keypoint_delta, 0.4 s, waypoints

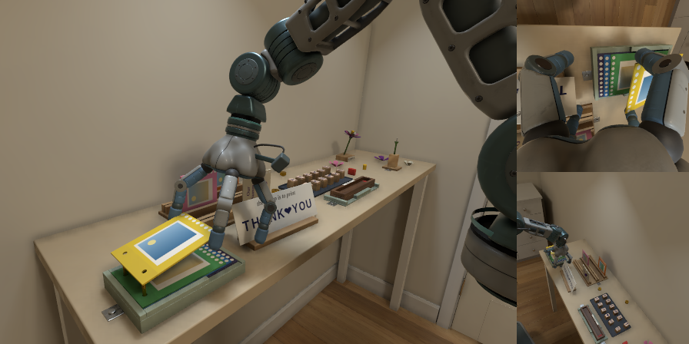R -59 238 460, -20 96 -21, -98 -21 -1, 134, tips 0 -74 158, 79 0 157, 0 79 157, -74 0 158. Base. Camera 1106, 1 29 96, 100 -4 0

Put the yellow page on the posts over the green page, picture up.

R499511499483498499512501498t500500500i453500498m500455498r500500500
